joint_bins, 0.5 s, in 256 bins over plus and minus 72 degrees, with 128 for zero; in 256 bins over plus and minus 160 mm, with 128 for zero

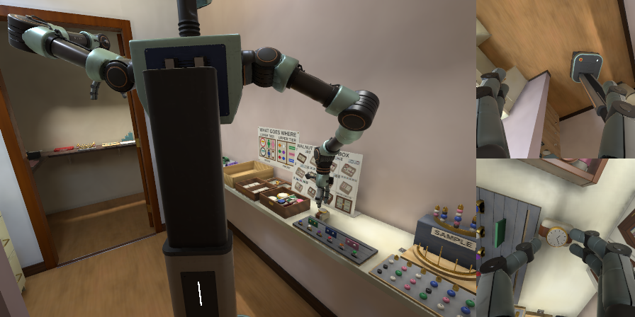R joints -39 58 96 54 -54 43, 238 -505 82, 1 0 -100, 80 -60 1, 37, tips 0 -28 145, 12 27 146, -12 27 147. L joints 12 115 103 -63 96 -78, 385 488 612, 0 0 -100, 0 -100 0, 126, tips 0 75 145, 12 -74 147, -12 -74 147. Torso joints 935. Base. Camera -713 -155 569, 96 3 -26, 2 -100 -5

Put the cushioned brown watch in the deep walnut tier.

128 127 125 129 130 123 75 128 128 128 128 128 128 128 128 128 128 128 128 128 128 128 255 128 128 128 128 128 128 128 128 128 128 128 128 128
